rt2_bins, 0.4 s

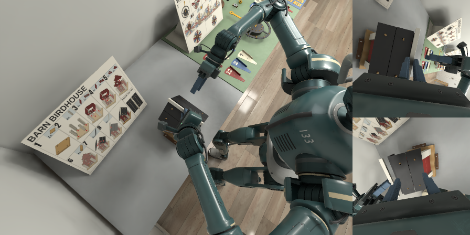R 452 -113 215, 25 58 -78, -33 -70 -63, 58. L 475 13 223, 12 -76 -64, -29 -64 71, 11. Base. Camera 512 286 819, -1 -38 -92, -97 -22 10

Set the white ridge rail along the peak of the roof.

0 128 128 128 128 128 128 121 126 123 123 131 127 128 255 128 128 128
